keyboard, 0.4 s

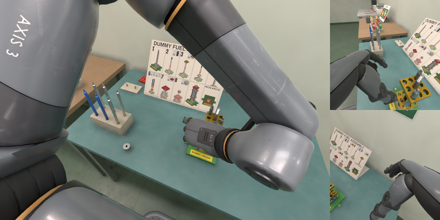R 409 133 242, -25 97 5, 22 0 98, 96, tips 17 -13 122, 29 106 123, 6 107 125, -18 107 121. L 107 348 240, 24 81 53, 93 -4 -36, 46, tips 17 -4 124, 27 -89 125, 6 -44 77, -13 -40 67. Base. Head 22 47. Camera 563, 0 74 68, 100 0 0

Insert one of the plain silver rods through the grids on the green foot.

L> z50 thumb 0 13 -2 index 1 -13 -2 middle 0 -58 37
